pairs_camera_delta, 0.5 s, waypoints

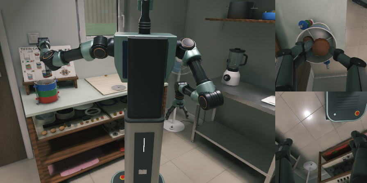R 281 183 1345, -3 93 38, -100 0 -7, 126, tips 0 -75 146, 12 74 147, -12 74 147. L -677 -134 1435, -3 93 38, 38 36 -85, 32, tips 0 25 145, 12 -25 147, -12 -23 146. Base. Camera 1465, 3 -93 -38

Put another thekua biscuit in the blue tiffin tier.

R: position x=+0 y=+0 z=+0 index index_x=+0 index_y=+0 index_z=+0 middle middle_x=+0 middle_y=+0 middle_z=+0 | L: position x=+0 y=+21 z=+14 rotation rx=-0.7 ry=+0.9 rz=+2.5 grip=-15 thumb thumb_x=+0 thumb_y=-8 thumb_z=-3 index index_x=+0 index_y=+8 index_z=-2 middle middle_x=+0 middle_y=+6 middle_z=-1 | base forward=+0 left=+0 turn_left=+0.0
